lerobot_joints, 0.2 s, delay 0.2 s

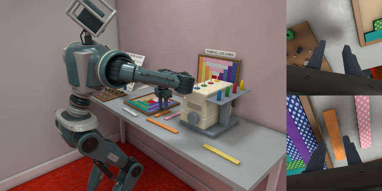R joints 73 48 -90 116 75 -85 -109, 388 -178 47, 0 -1 -100, -3 -100 1, 34. L joints 93 52 -105 126 -96 78 41, 356 186 92, 0 0 -100, -54 -84 0, 34. Torso joints 319. Base. Camera -467 -1073 610, 57 73 -36, 78 -63 -3
{"right_j1.pos": 73.5, "right_j2.pos": 48.1, "right_j3.pos": -89.6, "right_j4.pos": 116.2, "right_j5.pos": 74.5, "right_j6.pos": -84.8, "right_j7.pos": -109.4, "right_grip.pos": 31, "left_j1.pos": 93.5, "left_j2.pos": 52.5, "left_j3.pos": -105.2, "left_j4.pos": 125.9, "left_j5.pos": -95.7, "left_j6.pos": 78.5, "left_j7.pos": 40.9, "left_grip.pos": 31, "t1.pos": 318.8, "forward.pos": 0.0, "left.pos": 0.0, "turn_left.pos": 0.0}

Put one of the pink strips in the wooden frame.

{"right_j1.pos": 69.8, "right_j2.pos": 48.5, "right_j3.pos": -91.7, "right_j4.pos": 117.2, "right_j5.pos": 69.9, "right_j6.pos": -81.7, "right_j7.pos": -107.5, "right_grip.pos": 31, "left_j1.pos": 93.4, "left_j2.pos": 52.3, "left_j3.pos": -105.2, "left_j4.pos": 125.6, "left_j5.pos": -95.6, "left_j6.pos": 78.5, "left_j7.pos": 40.7, "left_grip.pos": 31, "t1.pos": 318.5, "forward.pos": 0.1, "left.pos": 0.1, "turn_left.pos": 0.0}
